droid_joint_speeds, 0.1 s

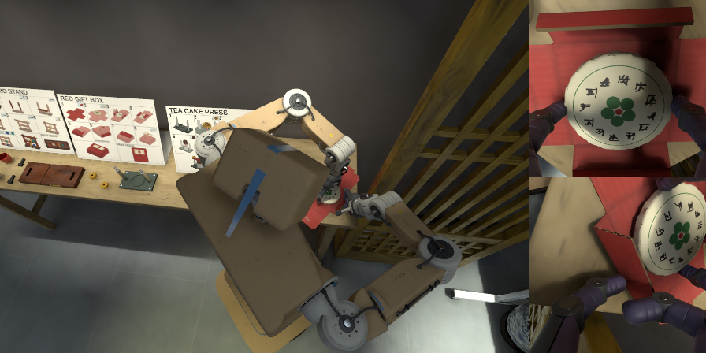R joints 87 10 -111 93 -43 -9 98, 392 8 36, 13 42 -90, 27 86 44, 0, tips 0 0 146, 0 12 108. L joints 92 4 -113 87 -67 2 5, 376 98 26, 0 0 -100, 98 20 0, 94, tips 0 56 147, 0 -54 147. Torso joints 502. Base. Camera -91 -234 1148, 23 42 -88, 82 -56 -5

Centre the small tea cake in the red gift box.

[0.00, 0.10, -0.02, 0.25, 0.01, -0.03, -0.13, 1.00, 0.000, 0.000, 0.000, 0.000, 0.000, 0.000, -0.04, -0.01, -0.02, -0.03, 0.03, -0.03, -0.02, 0.38, 0.000, 0.000, 0.000, 0.000, 0.000, 0.000, 0.000, 0.000, 0.000, 0.00]
